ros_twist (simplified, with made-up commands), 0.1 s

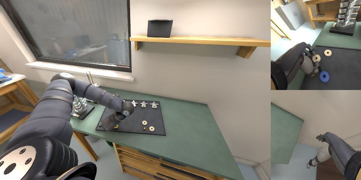R 515 -359 279, 0 0 -100, 100 0 0, 96, tips 15 -12 123, 21 106 124, 4 106 125, -13 107 122, -28 104 102. L 333 369 30, 19 32 -93, 86 -50 0, 15, tips 18 -26 107, 17 -67 108, 6 -44 63, -10 -41 57, -22 -41 52. Base. Head 30 36. Camera 125 44 559, 70 41 -59, 51 -86 0

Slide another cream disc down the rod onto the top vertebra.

right_twist: {linear: {x: 0.000, y: 0.000, z: 0.000}, angular: {x: 0.00, y: 0.00, z: 0.00}}
right_gripper: {position: 0.096}
right_thumb: {thumb_x: 0.000, thumb_y: 0.000, thumb_z: 0.000}
right_index: {index_x: 0.000, index_y: 0.000, index_z: 0.000}
right_middle: {middle_x: 0.000, middle_y: 0.000, middle_z: 0.000}
right_ring: {ring_x: 0.000, ring_y: 0.000, ring_z: 0.000}
right_little: {little_x: 0.000, little_y: 0.000, little_z: 0.000}
left_twist: {linear: {x: 0.071, y: 0.061, z: 0.029}, angular: {x: -0.12, y: -0.07, z: -0.38}}
left_gripper: {position: 0.000}
left_thumb: {thumb_x: 0.000, thumb_y: 0.000, thumb_z: 0.000}
left_index: {index_x: 0.000, index_y: 0.000, index_z: 0.000}
left_middle: {middle_x: 0.000, middle_y: 0.000, middle_z: 0.012}
left_ring: {ring_x: -0.002, ring_y: -0.014, ring_z: 0.007}
left_little: {little_x: 0.000, little_y: 0.000, little_z: 0.000}
cmd_vel: {linear: {x: 0.000, y: 0.000}, angular: {z: 0.00}}
head: {pan: 0.00, tilt: 0.00}
